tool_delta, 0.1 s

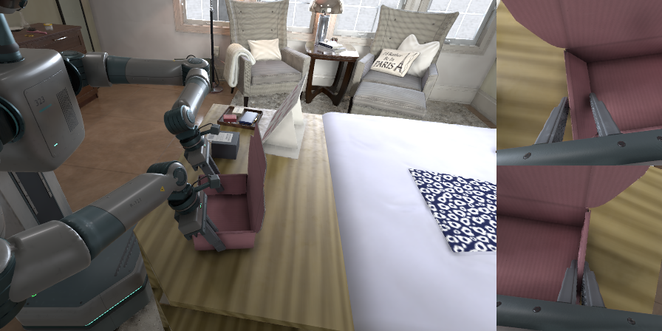R -51 621 487, 43 90 3, 8 0 -100, 8. L -72 604 723, 43 90 1, 9 -3 -100, 41. Base. Camera 641, 2 59 81, 100 -4 0

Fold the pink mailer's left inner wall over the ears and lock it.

R499500502500498500492 L494496515504500502490 B500500500
